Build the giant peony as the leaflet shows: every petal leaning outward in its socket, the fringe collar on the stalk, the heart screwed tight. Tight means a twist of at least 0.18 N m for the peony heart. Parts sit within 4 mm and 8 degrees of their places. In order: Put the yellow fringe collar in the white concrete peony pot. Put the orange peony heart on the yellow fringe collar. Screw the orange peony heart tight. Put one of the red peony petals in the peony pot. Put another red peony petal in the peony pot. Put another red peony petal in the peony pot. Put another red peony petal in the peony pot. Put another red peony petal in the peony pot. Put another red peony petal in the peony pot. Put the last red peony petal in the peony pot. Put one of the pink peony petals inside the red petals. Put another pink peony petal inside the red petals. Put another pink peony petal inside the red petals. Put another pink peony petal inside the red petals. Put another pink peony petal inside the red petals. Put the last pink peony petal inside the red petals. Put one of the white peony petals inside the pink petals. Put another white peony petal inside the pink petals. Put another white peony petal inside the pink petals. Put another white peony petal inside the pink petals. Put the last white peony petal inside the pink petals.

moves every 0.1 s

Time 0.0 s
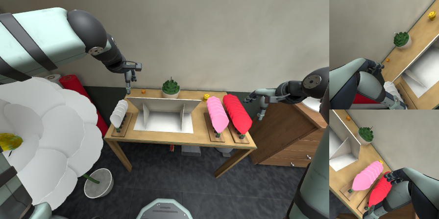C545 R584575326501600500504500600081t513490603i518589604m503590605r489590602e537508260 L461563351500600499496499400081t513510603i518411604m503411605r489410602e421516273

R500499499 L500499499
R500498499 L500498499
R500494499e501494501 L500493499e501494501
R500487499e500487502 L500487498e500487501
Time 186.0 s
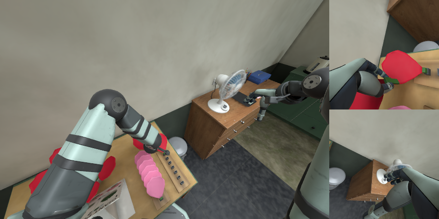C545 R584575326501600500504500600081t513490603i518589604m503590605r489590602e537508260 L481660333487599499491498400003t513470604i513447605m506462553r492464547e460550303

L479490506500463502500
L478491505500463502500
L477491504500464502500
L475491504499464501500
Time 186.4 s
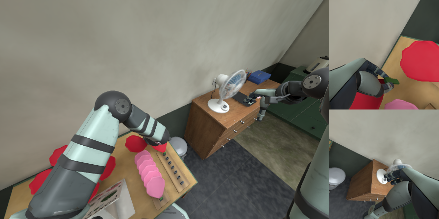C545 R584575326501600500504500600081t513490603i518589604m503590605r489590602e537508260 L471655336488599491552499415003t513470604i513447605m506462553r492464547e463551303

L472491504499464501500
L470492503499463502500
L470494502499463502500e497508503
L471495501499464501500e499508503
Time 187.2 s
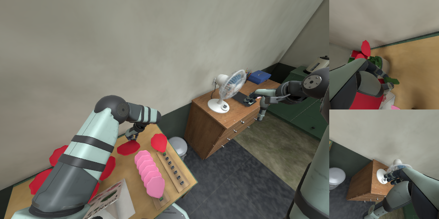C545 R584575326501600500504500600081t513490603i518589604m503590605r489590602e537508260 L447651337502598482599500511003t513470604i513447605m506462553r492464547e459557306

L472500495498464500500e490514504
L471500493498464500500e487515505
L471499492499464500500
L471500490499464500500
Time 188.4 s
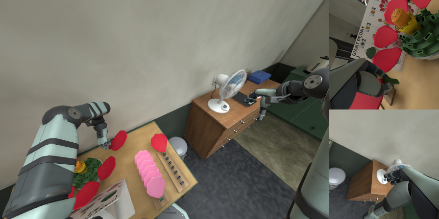C545 R584575326501600500503500600081t513490603i518589604m503590605r489590602e538508259 L413651327523597504478501598003t513470604i513447605m506462553r492464547e415565302

L473499483501464499500e442503467
L473500483500465499500e446505463
L476502484500468500500e453509461
L480508485501476500500
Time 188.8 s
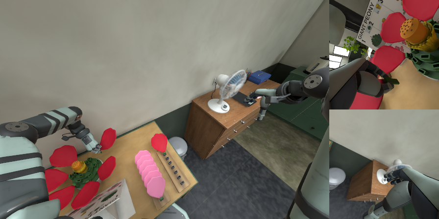C545 R584574326501600500503500600081t513490603i518589604m503590605r489590602e538508260 L401652321519597515432502573003t513470604i513447605m506462553r492464547e392567286

L483516486501485500500
L488520488500493500500
L493521491500497500500
L497516494t502487496
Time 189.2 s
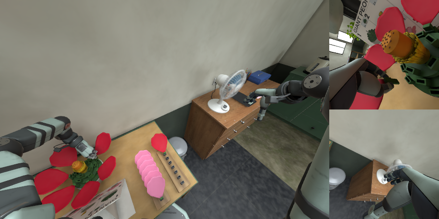C545 R584574327501600500504500600081t513490603i518589604m503590605r489590602e538508260 L395660316517597518422502562003t513470604i513447605m506462553r492464547e385573279

hold
L500500498
L501499498
hold
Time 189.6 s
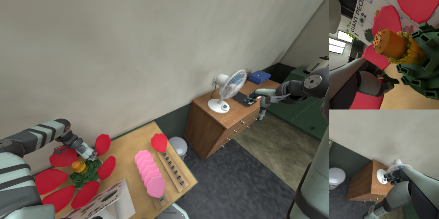C545 R584574326501600500504500600081t513490603i518589604m503590605r489590602e538508260 L394662315517597519422502562003t514470604i513447605m506462553r492464547e385574279

L501500499500501501500
L500502498500502501500
L500504498500503501500
L499504497500503501500
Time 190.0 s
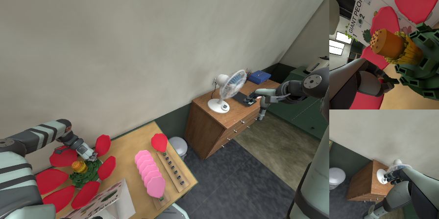C545 R584574326501600500504500600081t513490603i518589604m503590605r489590602e538508260 L394663315516597518423501564003t514470604i513447605m506462553r492464547e386574280

L500504497500502501500
L501504498500501501500
L501504499
L501505499
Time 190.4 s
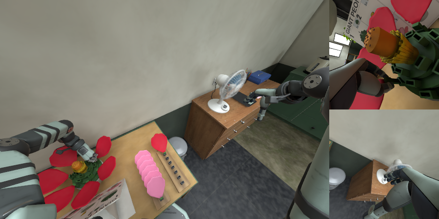C545 R584574326501600500504500600081t513490603i518589604m503590605r489590602e538508260 L394666315515597517425500566003t514470604i513447605m506462553r492464547e386575281

L501505499
L501504499
L501504498
L501505498
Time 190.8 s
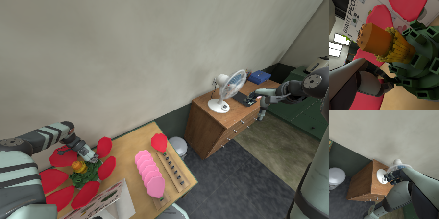C545 R584574326501600500504500600081t513490603i518589604m503590605r489590602e538508260 L394668315515597517425500566003t514470604i513447605m506462553r492464547e387577281

L501505499
L501504499
L501504499
L501505499
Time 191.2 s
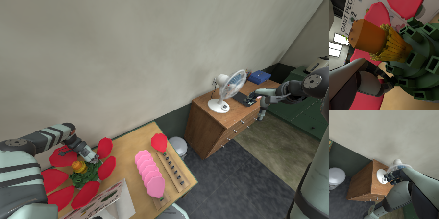C545 R584574326501600500504500600081t513490603i518589604m503590605r489590602e538508260 L394671315515597518425500566003t514470604i513447605m506462553r492464547e388579282

L501503498
hold
L501500499
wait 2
Lt500494498i501507498
Lt501500500i500501500
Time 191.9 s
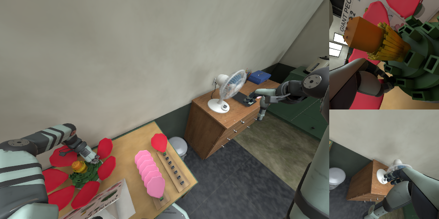C545 R584574327501600500504500600081t513490603i518589604m503590605r489590602e538508260 L393672315515597518425500566004t514470604i513446605m506462553r492464547e388579282

L501499499t500501500i500499500
hold
Lt500501500i500499500
Lt500501500i500499500
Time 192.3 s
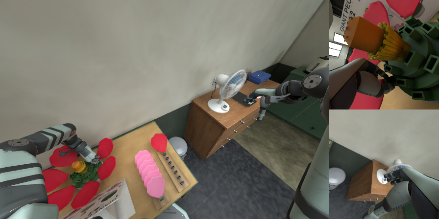C545 R584574327501600500504500600081t513490603i518589604m503590605r489590602e538508260 L394672315515597518425500566006t514472604i513444606m506462553r492464547e388579282

L501497498t500505500i500495500
L501494498t499510500i500492500m500501504r500501504
L501486499t499513500i500490500m500502506r500502505
L501478499t499513500i500490500m500501507r500502506
